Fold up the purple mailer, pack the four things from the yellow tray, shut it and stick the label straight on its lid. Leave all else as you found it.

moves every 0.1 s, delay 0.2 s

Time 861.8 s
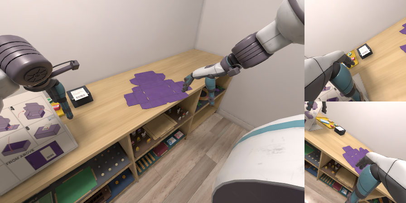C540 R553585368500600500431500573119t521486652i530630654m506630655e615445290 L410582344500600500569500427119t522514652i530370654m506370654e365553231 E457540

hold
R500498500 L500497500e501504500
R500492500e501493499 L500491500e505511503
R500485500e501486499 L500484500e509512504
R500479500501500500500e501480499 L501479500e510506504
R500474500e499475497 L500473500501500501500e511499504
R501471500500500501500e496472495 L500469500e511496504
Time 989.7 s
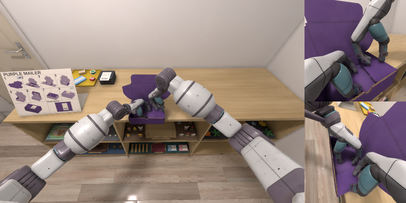C548 R512657377536591478434541563029t521533653i530583654m506582655e597618306 L490670378550586500479512403045t522475653i530409655m505409654e381632267 E500548

R510504510498469502500m500506502 L501520499
R510504510498471503500
R509505508498477502500
R506505507498484501500
R503505506499492501500m499503501 Lm500499502
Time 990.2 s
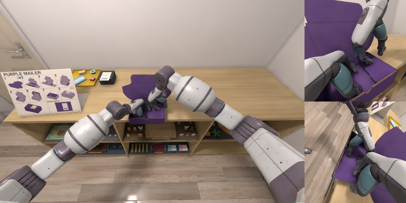C548 R516656381547588501413546519031t521533653i530583654m506584655e599611310 L490670378550586500479512403045t522475653i530409655m505409654e381632267 E500548

hold
Rm499501500 Lt487506501
Rm500499500
R501506505500500502500m500498499
R500511508500499510500i500499501m500497499
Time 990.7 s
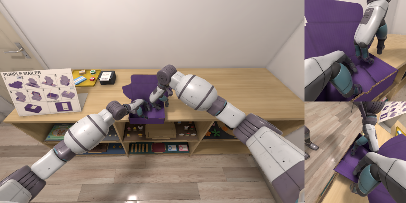C548 R517657382545589506411545505033t521533653i530584654m505588656e600609311 L490670378550586500479512403045t522475654i530409655m506410655e381632267 E500548

R500517511500498519500m500497499 Lm500498501
R502521510501498527500 Lt486508499
R504522507501498530500
R504521505501499527500 Lt486508498
R503520504501500521500m501499500
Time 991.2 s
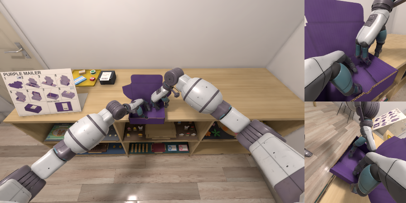C548 R516661384522597507402522502031t521533653i530583655m505584655e605614304 L490670378551586499479511403044t522474654i530409655m506410655e381632267 E500548

R500520503501500514500
R500518502501500508500i500500499 Lt486507499m500497501
R499512502500500504500
Lt485506499
R499504503 Lm499497501
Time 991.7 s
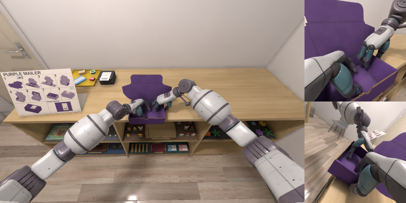C548 R516670385489599508401489500032t521531653i530584655m506584655e608623292 L490670378550586500480512403045t522475653i530409655m506410654e381632267 E500548

hold
Rt500502500i500499500 Lm499497501
Rm499500499
R498503503
Rt500503499 Lm500497502
Rt501510498i500496499m500498499
Rt502522494i500488497m501494498
Rt503532490i500481494m501490497 Lt485506500
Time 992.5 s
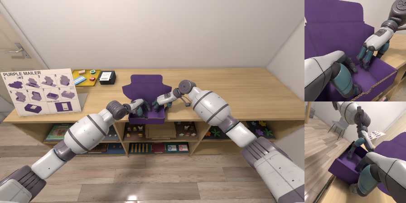C548 R515671385488599508401488500032t521532653i530584654m505584654e607623292 L490670378550586500480511403045t522475653i530409655m506409654e381632267 E500548

Rt503533489i499482494
R496502502t503531489m500494498 Lt486505500
R496502502i499486496m500495499
R497501502
hold
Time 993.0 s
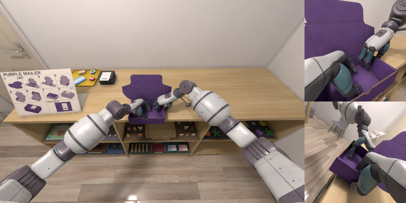C548 R516671385488599508401488500020t521537652i529577653m506577652e608623292 L490670378550586499480511403045t521475653i530409655m506409655e381632267 E500548

R497502502
R498501502i500486495m500495498
R498500502
R498499502
R499498502
Lt486505499
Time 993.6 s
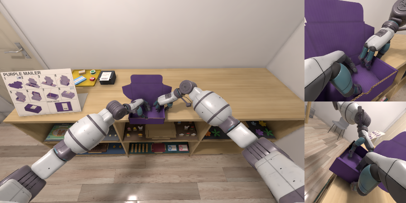C548 R516671385488599508401488500019t521538652i529577653m506577653e608623291 L490670378550586499479511403045t521475653i530409655m506409655e381632267 E500548

R498497502t503531489i500483494m501491497
hold
R498496502
hold
R497495502t503529489i500488496m500495499 Lt487504499
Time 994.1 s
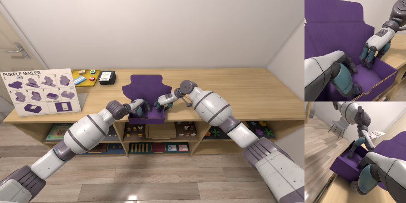C548 R517671384488599508401488500009t521542652i529571652m506572651e608623291 L490670378550586499480511403046t521475653i530409654m506409654e381632267 E500548

R497494502m500496499
R497494502t503528489i500490497m500496499
R497494502t504529488i500489496m500495498 Lt488504499
R497494502i500488496m500494498 Lt488503499
Rt504530488m500493498
R498494502i500487495 Lt488503500
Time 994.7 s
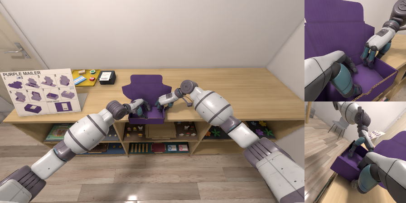C548 R518671384488599507401488500004t521545652i530569652m506570652e609623291 L490670378550586500480512403046t521476653i530409655m506410654e381632266 E500548

Rt503531488m500493497
Ri499486495m500492497 Lt489502500
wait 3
R497498503 L499510498
R497500503 L498498498t490503500m499497501
R498500502 L498482499m499498501
Rm501491495 L498467498502500500500t495505500i500498500m500499500
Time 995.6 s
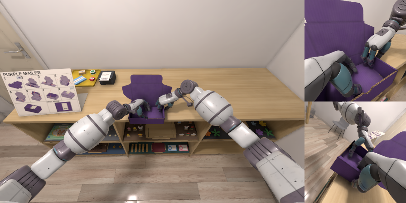C548 R518671384488599507401488499004t521545653i529569653m506569653e609623291 L490670377550587499479511403045t521474653i530409654m506408655e380632266 E500548

Rt503528489i500487495m501492496 L503464485503496504500t506504500i500495500m500497499
Rt502521492i500491497m501494497 L509472469504492507500t509505500i500493500m501496499
L518482455505488510500
Rm500493497 L524488451506485512500t504500500i500499500m500501500
L535494461506486511500t502502500i500498500m500498500e547533482
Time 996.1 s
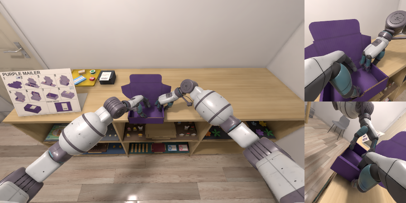C548 R518670384488599508401488500004t521545653i530569654m506570653e609623290 L491656371545589505484514402055t517480653i530405655m505404655e380632263 E500548

L545498475505489509500t501505500i500495500m500495500e555530496
L549501487504492507500t500507500i500493500m500492500
L546504492503495506500t500505500
L536503495502497504500
L524502497501497502500
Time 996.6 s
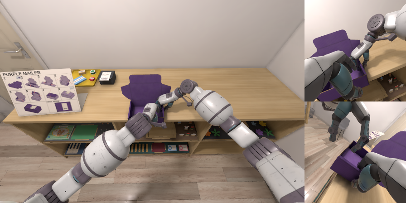C548 R518670384488599508401488500004t521546653i530570654m506570653e609623290 L509652355528593523502523403067t521486653i530398655m506398655e404648256 E500548

L511502498
L503502499500500501500
hold
L500501500
hold
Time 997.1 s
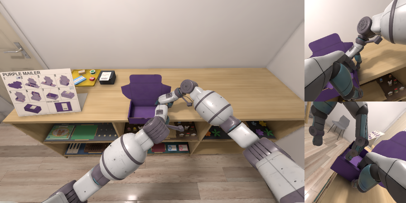C548 R518670384488599508401488500004t521546653i530570654m506570653e609623290 L519652354522594526505525403072t521488653i530396655m506396655e417652257 E500548

Rm501492496
R500501499 L500501499
R500501498 L500501498
hold
hold
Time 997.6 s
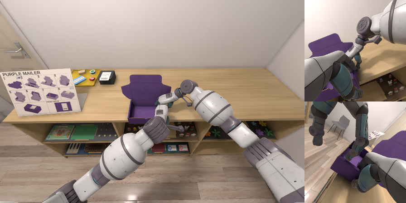C548 R518670384488599508401488500004t521546653i530570654m506570653e609623290 L519652354522594526505525403072t521488653i530396655m506396655e417652257 E500548

hold
L501502506500500499500e498498504
L502504511501500499500
L502507511501500499500
L501509506
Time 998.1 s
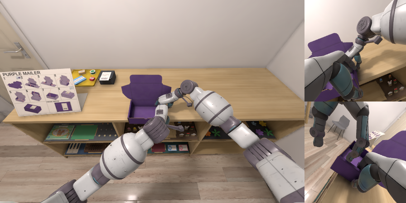C548 R518670384488599508401488500004t521546653i530570654m506570653e609623290 L520653356523594526505526404072t521488653i530396655m506396655e417651259 E500548

L500506502
L500502500
hold
hold
L500501500
L500502500
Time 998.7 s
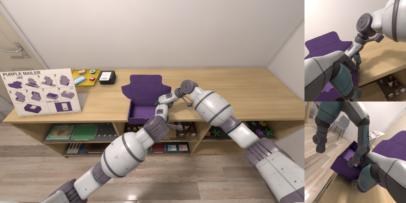C548 R518670384488599508401488500004t521546653i530570654m506570653e609623290 L520656357524593527505526404072t521488653i530396655m506396655e417652258 E500548

L500504500
Rt503520493m500491496 L500505499
L500505499
Lm500501500
Rt503522492i500490496m500491495
Rt503525490i500488495m500490494 L500504500
